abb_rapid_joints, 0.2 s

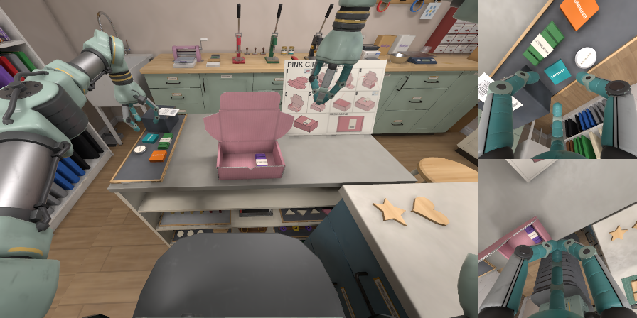R joints 129 31 -112 73 -101 123 -35, 537 -226 1105, 0 0 -100, -85 -53 0, 0, tips 0 -8 146, 6 3 147, -7 3 147. L joints 102 27 -96 30 -127 122 130, 652 375 958, 0 0 -100, -98 18 0, 68, tips 0 42 146, 36 -21 147, -36 -21 146. Torso joints 262. Base. Head 0 45. Camera 108 1 1299, 70 0 -71, 0 -100 0
T_ROB_R: MoveAbsJ [128.8,30.6,-111.7,73.5,-101.3,122.7,-35.4], vmax, fine, tool0;
T_ROB_R: g_MoveTo 0.0;
T_ROB_R: Set_thumb [0.0,-8.4,146.2];
T_ROB_R: Set_index [6.4,2.9,146.8];
T_ROB_R: Set_middle [-6.6,3.0,146.6];
T_ROB_L: MoveAbsJ [101.7,27.3,-95.8,30.0,-126.7,122.5,130.1], vmax, fine, tool0;
T_ROB_L: g_MoveTo 67.7;
T_ROB_L: Set_thumb [0.0,42.2,146.5];
T_ROB_L: Set_index [36.0,-20.7,146.8];
T_ROB_L: Set_middle [-36.4,-20.7,146.5];
Set_torso [261.8];
Set_base [0.0,0.0,0.0];
Set_head [0.0,45.0];

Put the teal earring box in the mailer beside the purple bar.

T_ROB_R: MoveAbsJ [128.8,30.6,-111.7,73.5,-101.3,122.8,-35.3], vmax, fine, tool0;
T_ROB_R: Set_thumb [0.0,-5.3,144.6];
T_ROB_R: Set_index [2.2,-0.2,144.2];
T_ROB_R: Set_middle [-2.5,0.0,143.9];
T_ROB_L: MoveAbsJ [101.0,20.9,-97.2,14.5,-126.7,122.7,123.3], vmax, fine, tool0;
T_ROB_L: g_MoveTo 68.1;
T_ROB_L: Set_thumb [0.0,42.4,146.5];
T_ROB_L: Set_index [36.3,-20.8,146.9];
T_ROB_L: Set_middle [-37.2,-20.8,146.5];
Set_base [0.1,-0.1,0.0];
